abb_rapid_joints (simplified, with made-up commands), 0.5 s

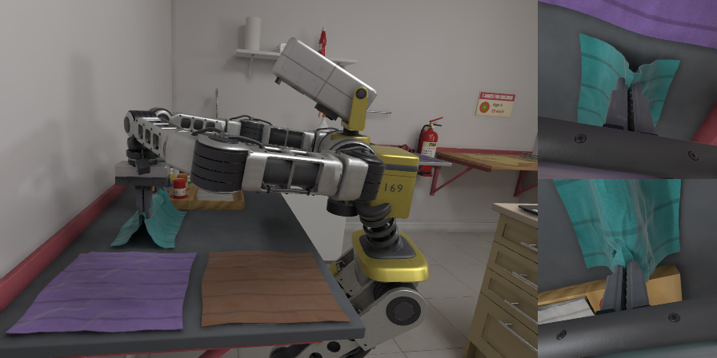R joints 95 -7 -83 33 88 -98 -63, 571 6 81, 0 0 -100, 97 23 0, 2. L joints 97 35 -89 78 -85 96 -33, 527 194 82, 0 0 -100, 97 23 0, 3. Torso joints 269. Base. Camera 182 867 363, 8 -97 -25, -99 -10 6
T_ROB_R: MoveAbsJ [95.3,-7.2,-83.1,33.3,87.7,-97.8,-62.5], v10, fine, tool0;
T_ROB_R: g_MoveTo 2.3;
T_ROB_L: MoveAbsJ [97.5,34.7,-88.8,77.6,-85.2,96.4,-33.4], v10, fine, tool0;
T_ROB_L: g_MoveTo 2.8;
Set_torso [268.5];
Set_base [0.0,0.0,0.0];

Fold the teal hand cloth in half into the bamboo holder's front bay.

T_ROB_R: MoveAbsJ [100.7,1.6,-82.3,50.7,92.7,-101.7,-53.1], v150, fine, tool0;
T_ROB_R: g_MoveTo 0.0;
T_ROB_L: MoveAbsJ [103.0,36.2,-86.0,83.9,-81.7,102.3,-27.5], v150, fine, tool0;
T_ROB_L: g_MoveTo 5.7;
